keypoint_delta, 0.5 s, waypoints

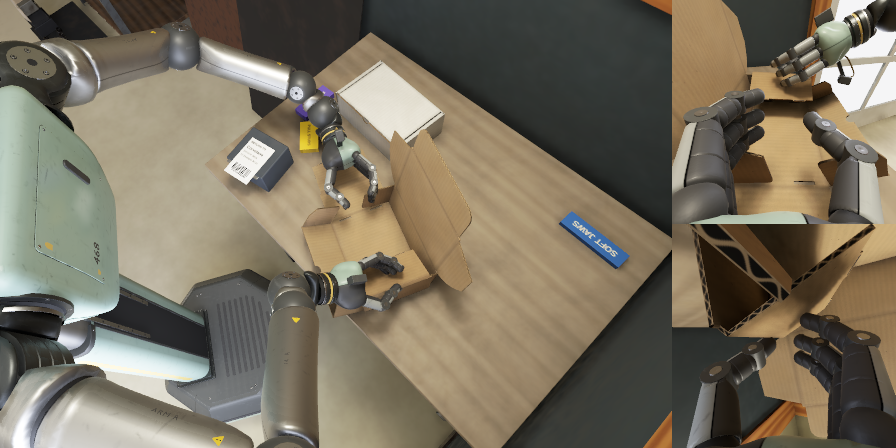R 22 867 246, 81 54 23, -20 -12 97, 18, tips 0 -17 143, 23 25 146, 0 18 146, -23 17 146. L -46 854 436, 33 11 -94, -94 2 -33, 41, tips 0 30 145, 23 -28 147, 0 -29 147, -23 -29 147. Base. Camera 967, -10 91 40, 99 11 0

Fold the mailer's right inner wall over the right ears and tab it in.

R501504499501501494499501503t500499500i500495498m500500500r500500499 L502518496504492501496492499t500500500i500500500m500500500r500500499 B500500501
